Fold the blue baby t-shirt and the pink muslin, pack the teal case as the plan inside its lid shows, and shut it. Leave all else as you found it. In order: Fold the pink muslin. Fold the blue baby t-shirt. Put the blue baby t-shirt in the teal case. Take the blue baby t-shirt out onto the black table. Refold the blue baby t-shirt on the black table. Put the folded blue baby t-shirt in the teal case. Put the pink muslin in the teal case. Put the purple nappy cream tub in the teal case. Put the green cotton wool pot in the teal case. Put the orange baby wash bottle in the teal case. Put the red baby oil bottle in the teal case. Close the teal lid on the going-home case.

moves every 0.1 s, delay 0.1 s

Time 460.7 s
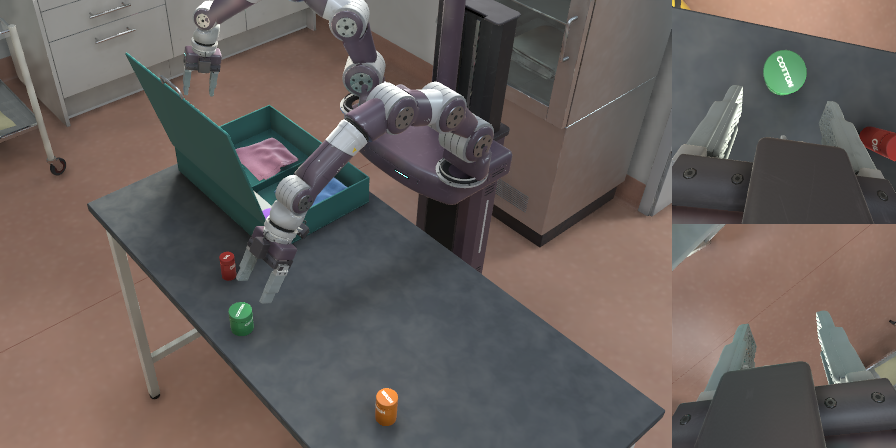C541 R399798727478597494406477475060e473711721 L450808539460586467436500577076e523733599

L492505493
hold
hold
hold
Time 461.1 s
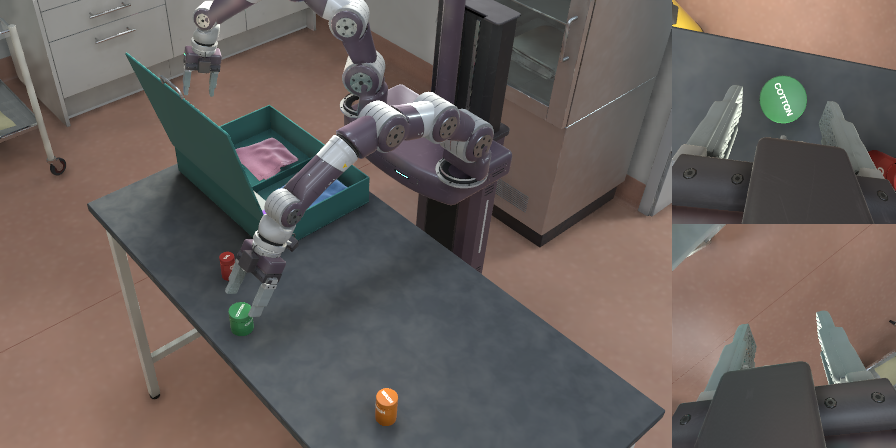C541 R399798727478597494406477475060e473711721 L447810536460585466436500577076e521736597

L499503499500500500497
L498506497500500500493
L497510496
L496511496500500501497
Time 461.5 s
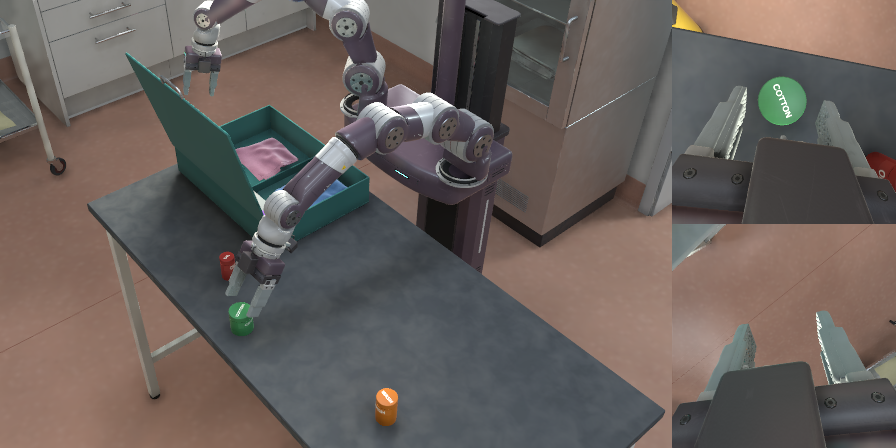C541 R399798727478597494406478475060e473711721 L446812536460585466436500577069e520739596

L496513496
L496513495
L497511496
L499507498
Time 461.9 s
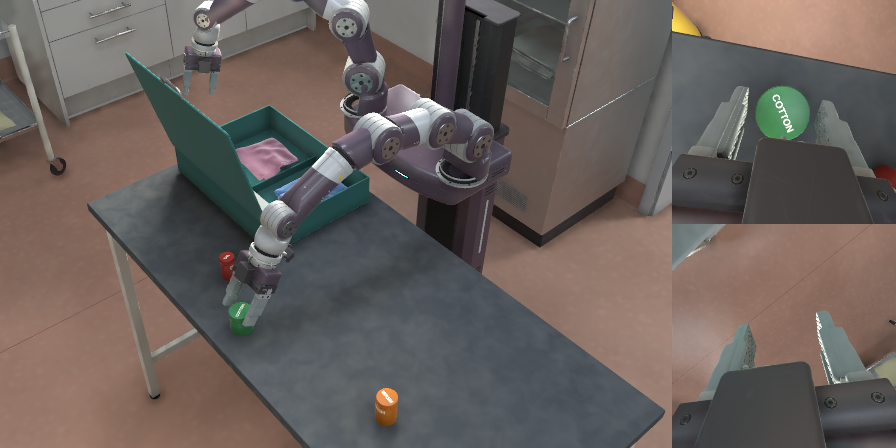C541 R399798727478597494406477475060e473711721 L444818534460585467436500577066e518745595

L500502499
L501500500499500500497
L501499500499500500497
L501499500500500500491
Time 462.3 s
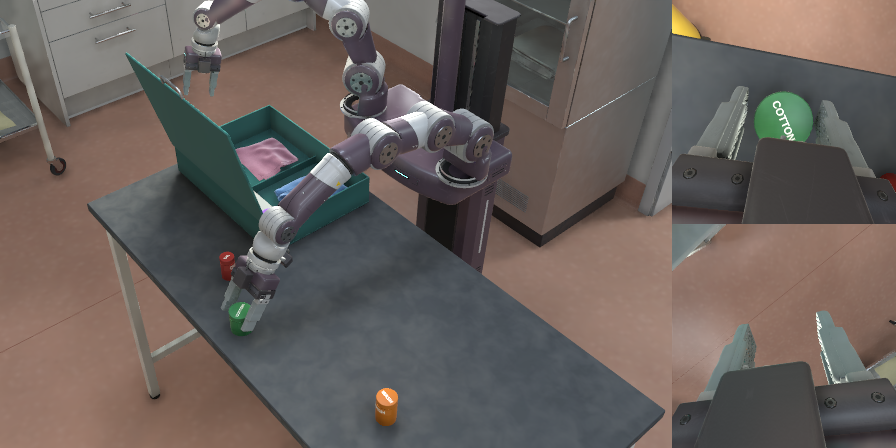C541 R399798727478597494406477475060e473711721 L444819534460585466436500577063e518746594

hold
hold
hold
L501499500500500500493
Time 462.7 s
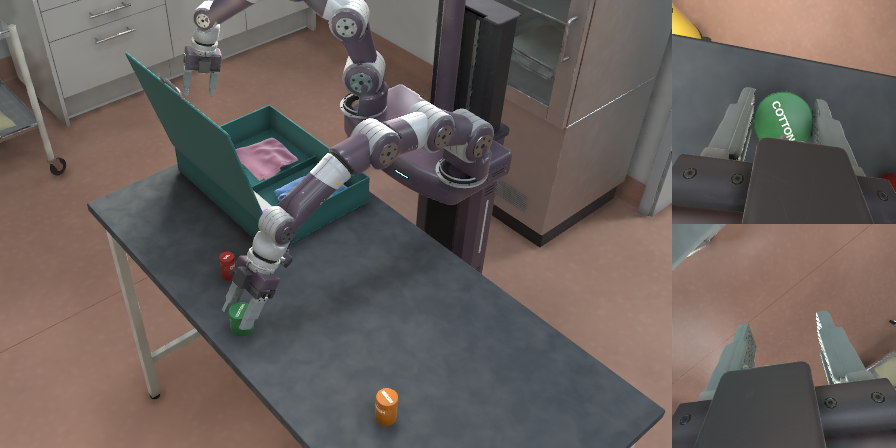C541 R399798727478597494406478475060e473711721 L444819533460585466436500577054e518746594

hold
hold
hold
L502499501500500500490
L502499501500500500490
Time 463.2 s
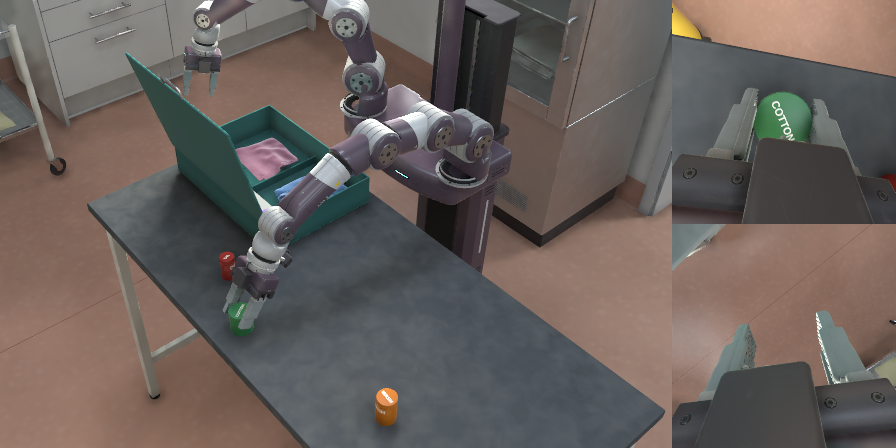C541 R399798727478597494406478475060e473711721 L443819533460585466436500577049e518746594

L501499500500500501490
hold
hold
hold
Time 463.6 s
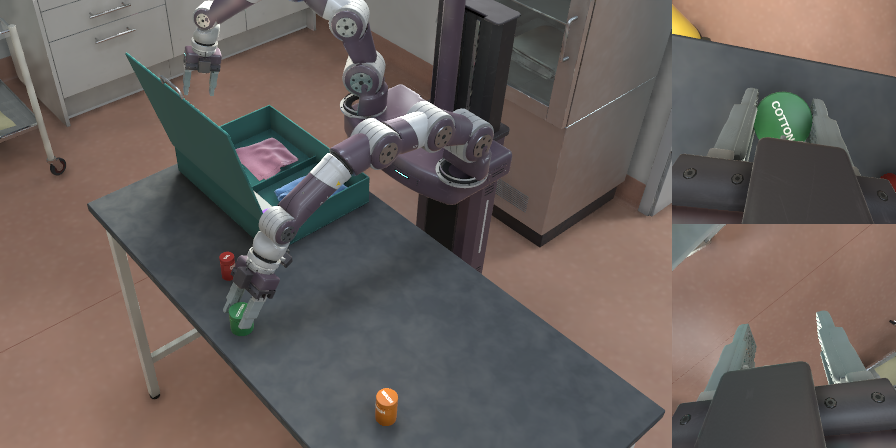C541 R399798727478597494406478475060e473711721 L443819533459585466436500577048e518746594

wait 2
L503489502
L506479504
L511471510500501500500
L517470516
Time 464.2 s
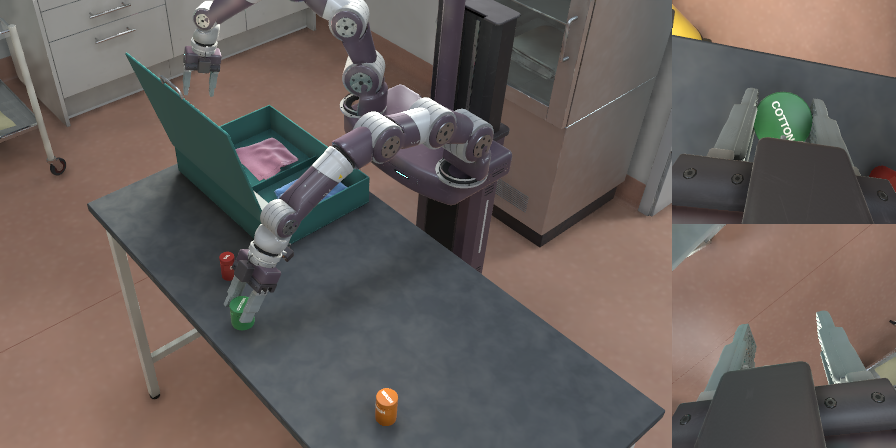C541 R399798727478597494406478475060e473711721 L445812535459584466436500577048e520739596

L523472522
L527476526501501499500
L529479528
L530480528501501499500
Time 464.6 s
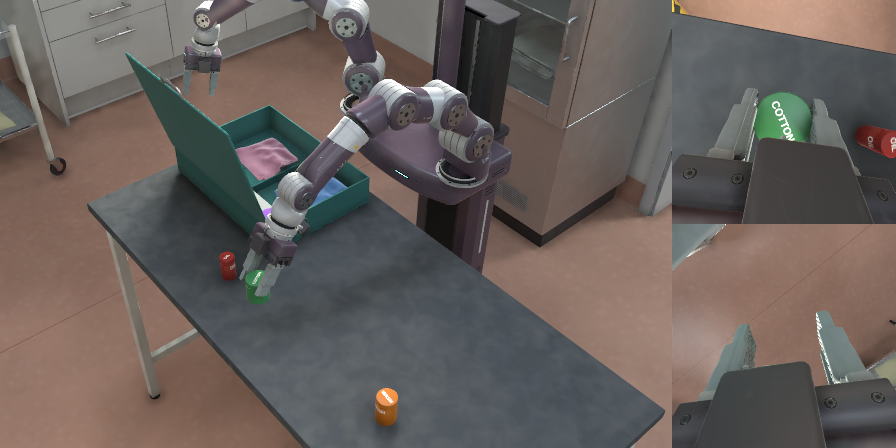C541 R399798727478597494406478475060e473711721 L455802546458584466438500578048e529723604

L530480528
L530480529501501499500
L527483531501502499500
L524486534
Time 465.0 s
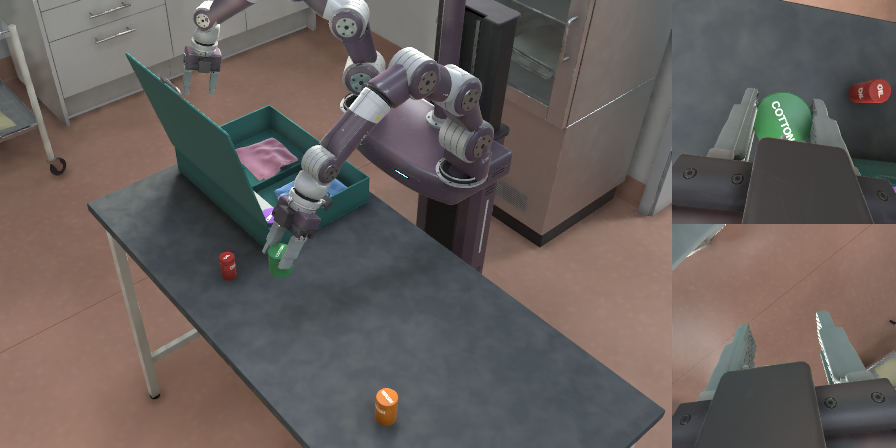C541 R399798727478597494406478475060e473711721 L467794558458585467439500579048e540711614

L519489538501503499500
L514493540501504499500
L511496543500504500500
L509498544500504500500
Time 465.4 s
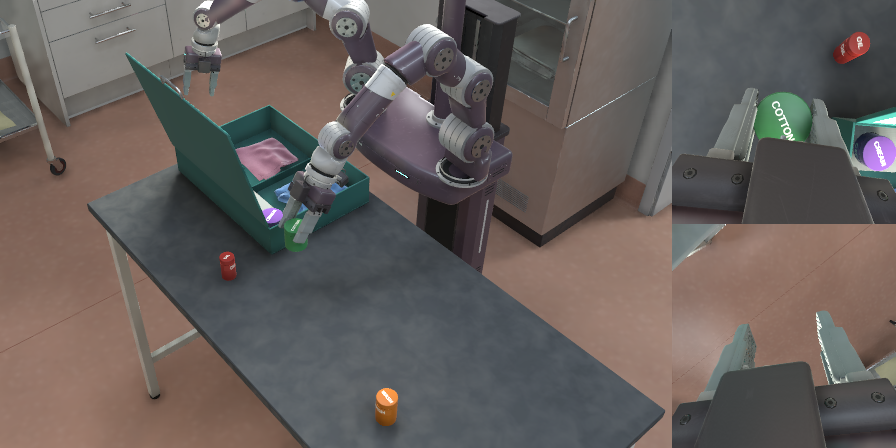C541 R399798727478597494406478475060e473711721 L473790577456584469443501582048e549704624

L506499545501505499500
L501499543501505499500
L493500541501505500500
L485500539501504500500
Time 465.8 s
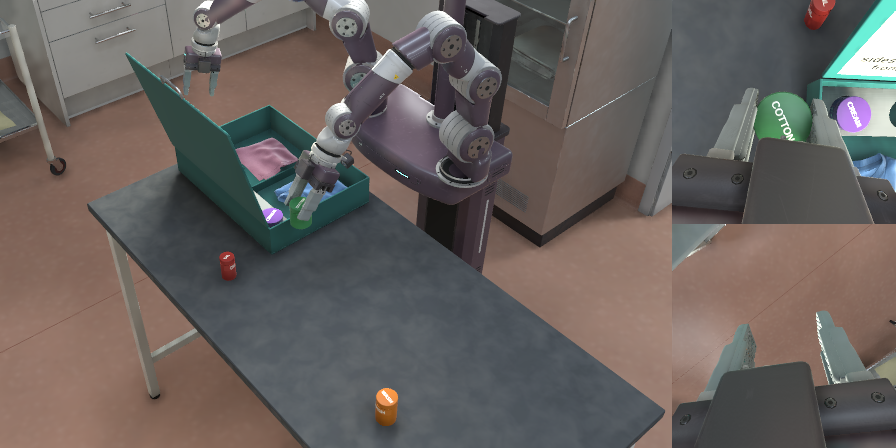C541 R399798727478597494406478475060e473711721 L473790592455585472448501585048e553702631

L478500537501504500500
L473501536501504500500
L471501536501504501500
L471502535500504501500
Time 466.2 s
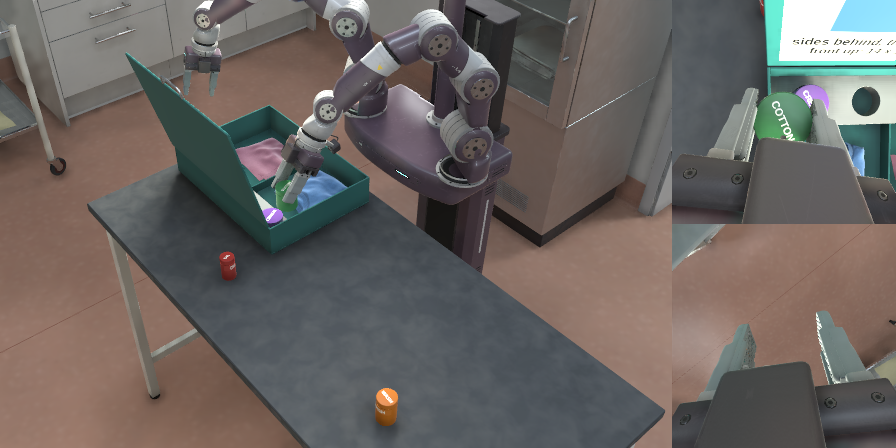C541 R399798727478597495406477475060e473711721 L462790607454585475452501588048e547704635

L471501535500504501500
L471501535501504500500
L471501534501504501500
L471503533501504501500
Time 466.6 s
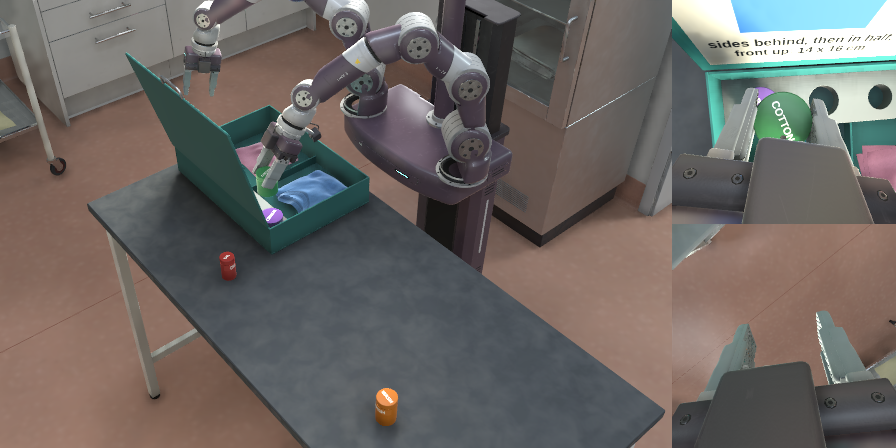C541 R399798727478597495406477475060e473711721 L449791622453585477457500590048e538708639

L473509528500503501500
L476517523500502501500
L482528515
L487534507
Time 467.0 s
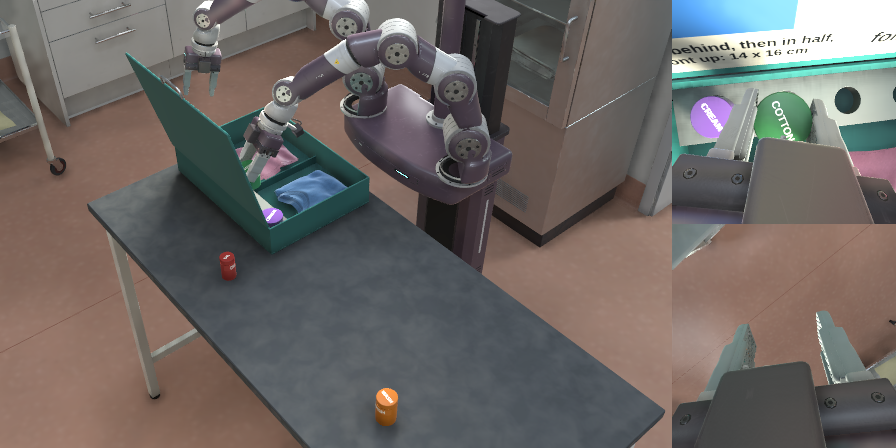C541 R399798727478597494406477475060e473711721 L439799631452585478460501592048e528715642

L494531503
L499523501
L501511500
L501504500
